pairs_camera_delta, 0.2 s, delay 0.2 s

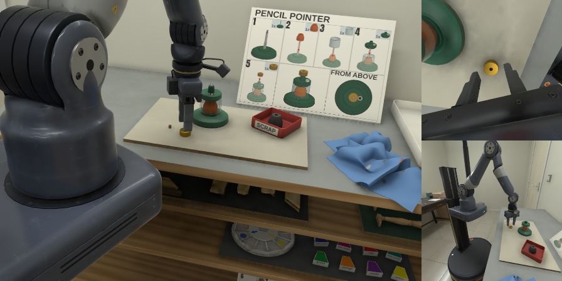R -62 -46 934, -6 88 47, 27 47 -84, 44. Base. Camera 451, 5 -88 -47

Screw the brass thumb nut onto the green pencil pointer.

position x=-1 y=+18 z=+10 rotation rx=-0.3 ry=+0.2 rz=-0.4 | base forward=+0 left=+0 turn_left=+0.0
